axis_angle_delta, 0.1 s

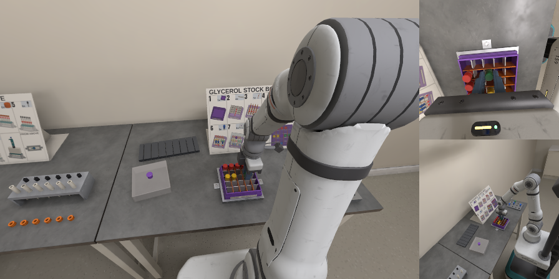R 403 -55 865, -1 0 -100, -100 1 1, 18. Base. Camera 5 140 1439, 73 -9 -68, -12 -99 0

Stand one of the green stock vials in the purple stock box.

position: 0.0 0.0 -0.1; rotation: 0.10 0.99 0.03 0.3; gripper: 2.9
